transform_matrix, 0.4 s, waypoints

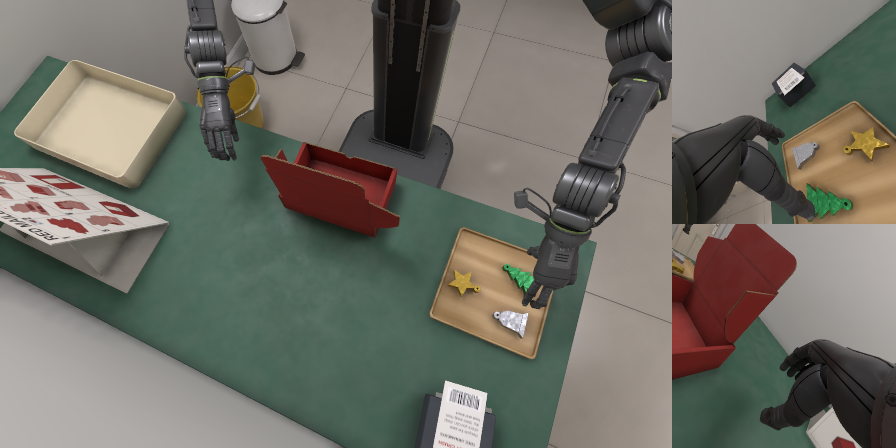R 474 -219 143, 31 16 -94, 83 44 34, 52, tips 13 7 105, 18 72 105, 3 72 105, -10 72 102, -23 74 92. L 511 444 128, 0 0 -100, -98 -22 0, 81, tips 13 9 104, 19 -89 104, 4 -87 106, -8 -34 55, -18 -32 50. Base. Camera 778 244 869, -29 -22 -93, -40 91 -9
right matrix: -0.463 0.832 0.306 0.474 0.886 0.436 0.157 -0.219 -0.002 0.344 -0.939 0.143; gripper: 0.052; thumb: 0.013 0.007 0.105; index: 0.018 0.072 0.105; middle: 0.003 0.072 0.105; ring: -0.010 0.072 0.102; little: -0.023 0.074 0.092
left matrix: 0.217 -0.976 -0.001 0.511 -0.976 -0.217 0.002 0.444 -0.003 0.001 -1.000 0.128; gripper: 0.081; thumb: 0.013 0.009 0.104; index: 0.019 -0.089 0.104; middle: 0.004 -0.087 0.106; ring: -0.008 -0.034 0.055; little: -0.018 -0.032 0.050
base: 0.000 0.000 0.000

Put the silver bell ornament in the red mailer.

right matrix: -0.464 0.832 0.306 0.474 0.886 0.436 0.158 -0.218 -0.002 0.344 -0.939 0.144; middle: 0.003 0.071 0.106; little: -0.023 0.075 0.092
left matrix: 0.122 -0.992 -0.002 0.536 -0.992 -0.122 0.002 0.454 -0.003 0.002 -1.000 0.102; gripper: 0.071; thumb: 0.012 -0.001 0.104; index: 0.020 -0.081 0.105; middle: 0.005 -0.080 0.105; little: -0.019 -0.032 0.050
